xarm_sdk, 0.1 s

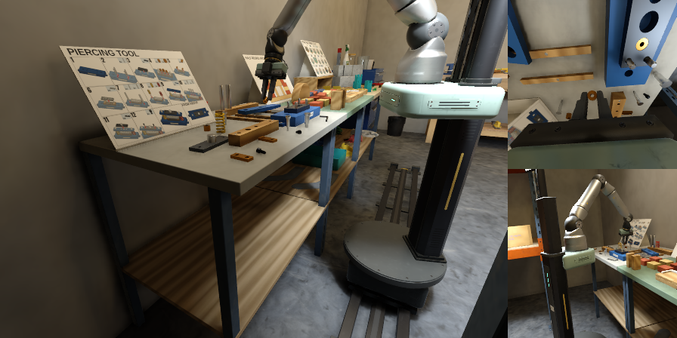R 570 63 916, 13 35 -93, -93 36 0, 17. Base. Camera 429 1035 1020, 18 -91 -38, -98 -19 -3
arm.set_servo_cartesian([569.6, 62.6, 915.9, 179.8, 22.1, -110.9])
arm.set_gripper_position(129)
base.move(0.0, 0.0, 0.0)

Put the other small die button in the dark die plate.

arm.set_servo_cartesian([538.1, 40.9, 920.7, 179.8, 6.8, -110.9])
arm.set_gripper_position(81)
